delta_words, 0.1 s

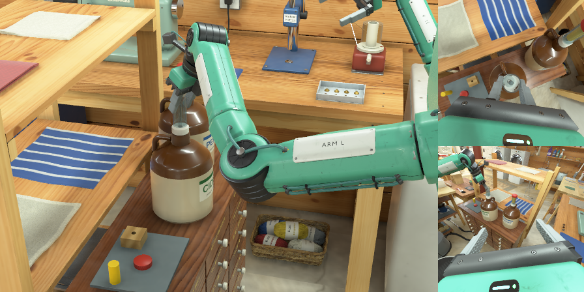R 315 491 1693, -89 36 -26, -37 -28 88, 110. L -94 630 1367, -33 89 32, 71 1 70, 35. Base. Camera 928, 0 48 88, 100 0 0

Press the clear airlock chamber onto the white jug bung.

R right 0 tipaway 0 L down 1 near 1 close 11 B500500500
